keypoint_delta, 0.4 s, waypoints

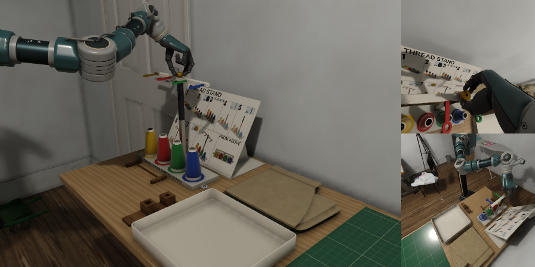R -81 236 1258, 1 100 2, 98 -1 19, 21, tips 16 30 124, 24 65 125, 6 66 125, -9 40 58, -21 40 53. Base. Camera 1384, -1 35 94, 100 2 0

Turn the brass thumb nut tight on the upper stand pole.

R499499500515500513486500486t499508498i498494498m500495499r499501499l500501499 B500500500
